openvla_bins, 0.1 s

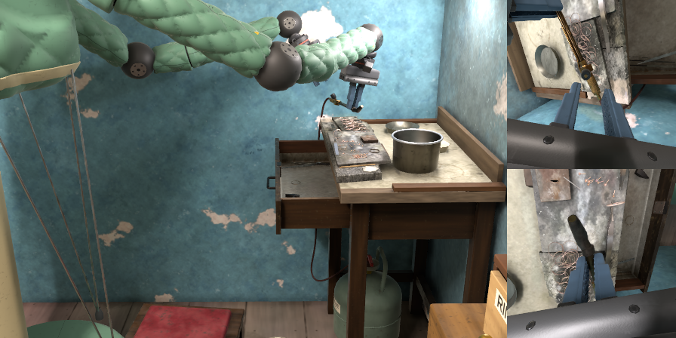R 308 -198 1846, -19 94 28, -95 -10 -29, 9. L 222 -293 1949, 52 84 14, -74 36 56, 28. Camera 575, -3 -94 -34

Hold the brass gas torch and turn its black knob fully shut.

128 128 128 128 128 128 0 129 129 127 127 129 127 65
